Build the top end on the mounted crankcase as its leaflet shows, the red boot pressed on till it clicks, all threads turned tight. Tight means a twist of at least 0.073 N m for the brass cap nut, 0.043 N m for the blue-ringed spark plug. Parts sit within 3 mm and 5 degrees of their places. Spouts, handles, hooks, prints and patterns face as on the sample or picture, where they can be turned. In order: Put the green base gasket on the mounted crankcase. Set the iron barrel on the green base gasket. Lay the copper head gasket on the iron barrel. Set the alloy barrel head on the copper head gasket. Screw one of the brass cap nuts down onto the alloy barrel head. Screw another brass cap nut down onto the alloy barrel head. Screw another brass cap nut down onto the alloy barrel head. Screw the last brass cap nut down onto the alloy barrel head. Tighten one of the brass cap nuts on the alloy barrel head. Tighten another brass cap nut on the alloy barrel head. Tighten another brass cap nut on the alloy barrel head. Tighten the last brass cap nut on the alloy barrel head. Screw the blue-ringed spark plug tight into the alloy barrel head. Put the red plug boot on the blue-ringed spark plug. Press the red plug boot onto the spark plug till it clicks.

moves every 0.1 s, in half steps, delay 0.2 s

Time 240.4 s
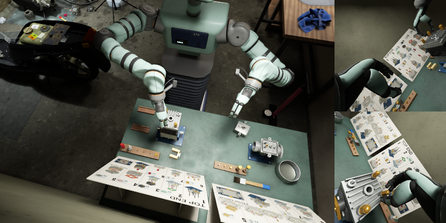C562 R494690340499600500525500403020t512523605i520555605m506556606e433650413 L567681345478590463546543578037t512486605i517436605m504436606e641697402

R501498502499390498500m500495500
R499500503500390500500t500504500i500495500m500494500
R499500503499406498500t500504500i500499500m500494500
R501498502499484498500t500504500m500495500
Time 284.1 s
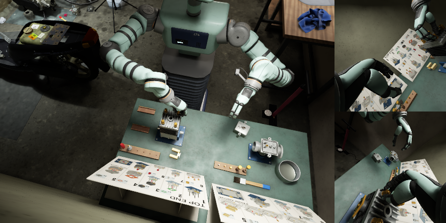C562 R511691350499600500586501448009t513526605i520547606m506549605e437658409 L566681345478590463546543578037t512486605i517436605m504436606e641697402

R499496503498610501500
R499496503499610503500
R499496503498610501500i499496498
R497496503498610501500m500491496
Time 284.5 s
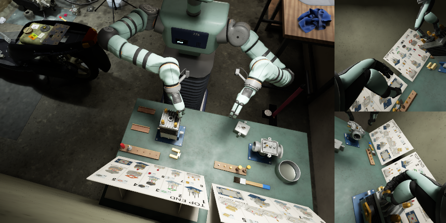C562 R511691351500600501520501402005t513530604i519546605m505548606e441642411 L567681345478590463546543578037t512486605i517436605m504436606e641698402

R497496503499610503500
R497496503499610504500t500508498i500496499m500493497
R497496503499610503500t500503499i500499500m499498499
R498496505499602503500t499500500i500501500m499501500
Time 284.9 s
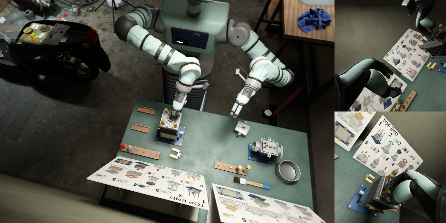C562 R511691350501600501450501413005t514530604i519547605m505548606e464629410 L567681345478590463546543578037t512486605i517436605m504436606e640697402

R499494504500562500500t499499500i499502500m499502500
R499494504500522500500t499499500i499502500m500502500
Rt500497500i500502500m500502500
Rt500494500i500506500m500506500
